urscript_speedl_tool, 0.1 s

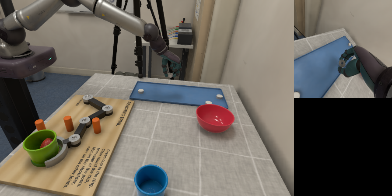R 123 364 832, 0 100 0, 98 0 21, 22, tips 15 29 124, 24 66 126, 6 65 125, -10 43 56, -22 42 51. Base. Camera 498, 1 52 85, 100 -1 0

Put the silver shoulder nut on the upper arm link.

speedl(in_tool([0.002, -0.004, -0.002, 0.00, 0.00, 0.00]), a=5)
rq_move(237)
set_thumb([0.000, 0.000, 0.000])
set_index([0.000, 0.000, 0.000])
set_middle([0.000, 0.000, 0.000])
set_ring([0.000, 0.000, 0.000])
set_little([0.000, 0.000, 0.000])
set_base([-0.111, 0.020, -0.01])
